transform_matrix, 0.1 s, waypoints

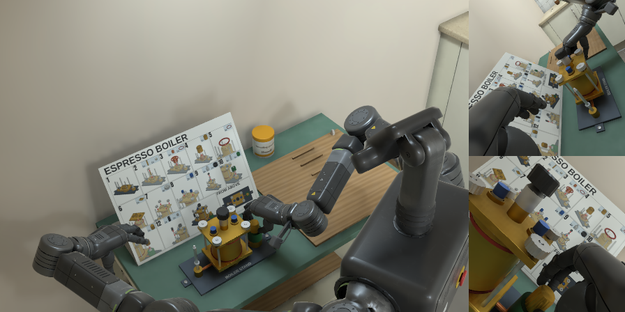R 454 -143 88, 40 -8 -91, 91 -11 41, 27, tips 13 25 124, 24 67 126, 6 67 126, -10 41 57, -22 42 52. L 596 194 208, -3 -28 -96, 10 95 -28, 96, tips 15 12 123, 21 -106 124, 4 -106 125, -13 -107 122, -28 -104 102. Base. Camera -147 727 1281, 45 -60 -66, -83 -56 -6
right matrix: 0.135 0.906 0.401 0.454 0.991 -0.113 -0.078 -0.143 -0.026 0.408 -0.913 0.088; gripper: 0.027; thumb: 0.013 0.025 0.124; index: 0.024 0.067 0.126; middle: 0.006 0.067 0.126; ring: -0.010 0.041 0.057; little: -0.022 0.042 0.052
left matrix: -0.995 0.097 -0.034 0.596 0.103 0.954 -0.282 0.194 0.005 -0.284 -0.959 0.208; gripper: 0.096; thumb: 0.015 0.012 0.123; index: 0.021 -0.106 0.124; middle: 0.004 -0.106 0.125; ring: -0.013 -0.107 0.122; little: -0.028 -0.104 0.102
base: 0.000 0.000 0.000

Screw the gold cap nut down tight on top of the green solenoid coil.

right matrix: -0.371 0.839 0.399 0.456 0.922 0.383 0.053 -0.145 -0.108 0.387 -0.916 0.088; gripper: 0.036; thumb: 0.014 0.021 0.124; index: 0.024 0.072 0.126; middle: 0.006 0.072 0.126; ring: -0.010 0.041 0.060; little: -0.022 0.041 0.055
left matrix: -0.995 0.089 -0.035 0.596 0.095 0.955 -0.281 0.194 0.008 -0.283 -0.959 0.208
